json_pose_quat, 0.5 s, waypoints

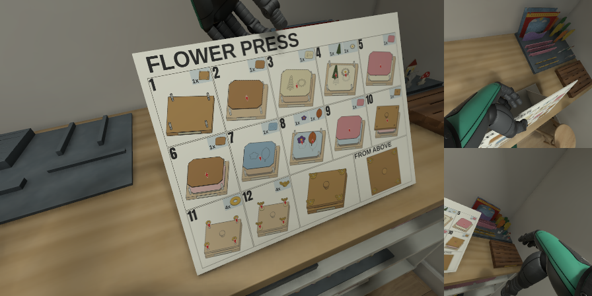R 449 -341 338, 43 0 -90, 90 0 43, 96, tips 15 -12 123, 21 106 124, 4 106 125, -13 107 122, -28 104 102. L 564 42 265, -18 -78 -59, -76 -27 59, 33, tips 15 -23 125, 21 -71 126, 4 -72 125, -12 -72 122, -28 -74 109. Base. Head 15 20. Camera 229 25 313, 76 24 -61, 25 -97 -8
{"right": {"position": [0.449, -0.341, 0.338], "rotation": [0.155, 0.691, 0.689, 0.153], "gripper": 0.096, "thumb": [0.015, -0.012, 0.123], "index": [0.021, 0.106, 0.124], "middle": [0.004, 0.106, 0.125], "ring": [-0.013, 0.107, 0.122], "little": [-0.028, 0.104, 0.102]}, "left": {"position": [0.564, 0.042, 0.265], "rotation": [0.435, 0.789, -0.417, 0.118], "gripper": 0.033, "thumb": [0.015, -0.023, 0.125], "index": [0.021, -0.071, 0.126], "middle": [0.004, -0.072, 0.125], "ring": [-0.012, -0.072, 0.122], "little": [-0.028, -0.074, 0.109]}, "base": [0.000, 0.000, 0.000], "head": [0.263, 0.348]}

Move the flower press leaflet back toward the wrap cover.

{"left": {"position": [0.560, 0.020, 0.249], "gripper": 0.020, "thumb": [0.015, -0.028, 0.125], "index": [0.021, -0.066, 0.126], "middle": [0.004, -0.066, 0.125], "ring": [-0.012, -0.066, 0.122], "little": [-0.028, -0.069, 0.109]}, "head": [0.265, 0.348]}
